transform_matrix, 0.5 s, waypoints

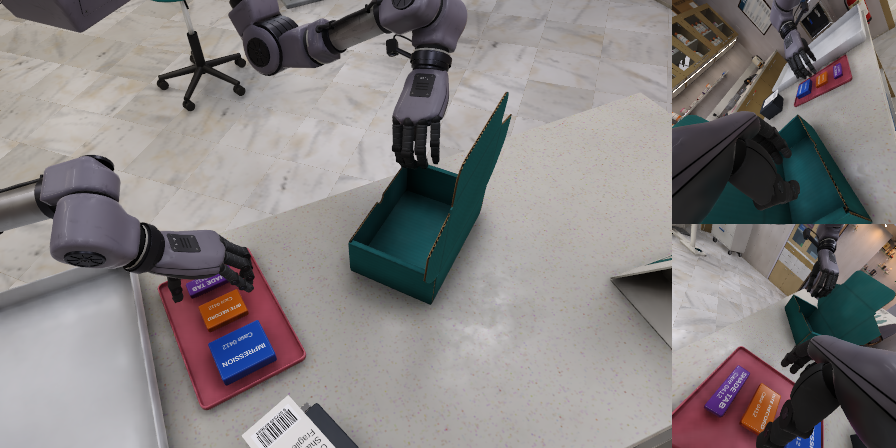R 362 -292 848, 0 1 -100, 58 81 1, 88, tips 15 -5 125, 25 98 125, 5 98 126, -15 99 122, -38 94 107. L 562 44 899, 17 -14 -98, 1 99 -14, 31, tips 15 -24 124, 22 -70 126, 5 -69 125, -13 -70 122, -33 -70 110. Base. Camera 775 -590 1487, -34 56 -75, 89 45 -6
right matrix: -0.811 0.585 0.001 0.362 0.585 0.811 0.007 -0.292 0.003 0.007 -1.000 0.848; gripper: 0.088; thumb: 0.015 -0.005 0.125; index: 0.025 0.098 0.125; middle: 0.005 0.098 0.126; ring: -0.015 0.099 0.122; little: -0.038 0.094 0.107
left matrix: -0.985 0.007 0.170 0.562 -0.017 0.990 -0.141 0.044 -0.170 -0.142 -0.975 0.899; gripper: 0.031; thumb: 0.015 -0.024 0.124; index: 0.022 -0.070 0.126; middle: 0.005 -0.069 0.125; ring: -0.013 -0.070 0.122; little: -0.033 -0.070 0.110
base: 0.000 0.000 0.000

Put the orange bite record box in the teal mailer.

right matrix: -0.811 0.585 0.003 0.361 0.585 0.811 0.003 -0.294 0.000 0.004 -1.000 0.822; gripper: 0.087; index: 0.025 0.096 0.125; middle: 0.005 0.097 0.126; ring: -0.015 0.098 0.122; little: -0.038 0.095 0.107
left matrix: -0.985 0.007 0.171 0.562 -0.017 0.990 -0.142 0.044 -0.170 -0.143 -0.975 0.900; gripper: 0.030; index: 0.023 -0.069 0.126; little: -0.033 -0.071 0.110
